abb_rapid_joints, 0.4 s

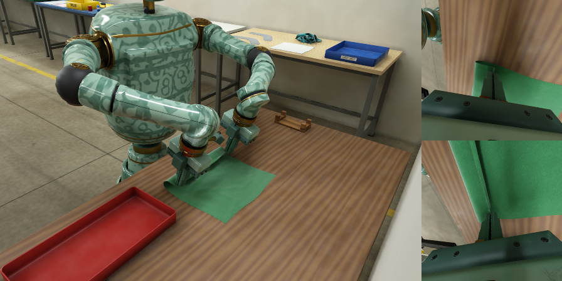R joints 103 35 -109 81 -107 109 -87, 500 -229 41, -31 -4 -95, 94 9 -32, 2. L joints 91 4 -90 66 139 -115 15, 480 -10 40, -32 -4 -95, 94 8 -32, 2. Torso joints 301. Base. Camera 1047 -684 571, -60 62 -50, 71 70 2
T_ROB_R: MoveAbsJ [102.9,34.8,-108.5,80.8,-107.5,108.6,-87.2], vmax, fine, tool0;
T_ROB_R: g_MoveTo 1.7;
T_ROB_L: MoveAbsJ [90.9,4.3,-89.8,65.7,138.6,-114.6,14.6], vmax, fine, tool0;
T_ROB_L: g_MoveTo 1.7;
Set_torso [301.5];
Set_base [0.0,0.0,0.0];

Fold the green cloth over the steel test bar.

T_ROB_R: MoveAbsJ [100.6,34.3,-109.0,79.8,-107.4,107.4,-87.2], vmax, fine, tool0;
T_ROB_R: g_MoveTo 0.0;
T_ROB_L: MoveAbsJ [88.6,3.8,-90.2,64.6,137.1,-113.8,13.5], vmax, fine, tool0;
T_ROB_L: g_MoveTo 0.0;
Set_base [0.2,0.1,0.0];
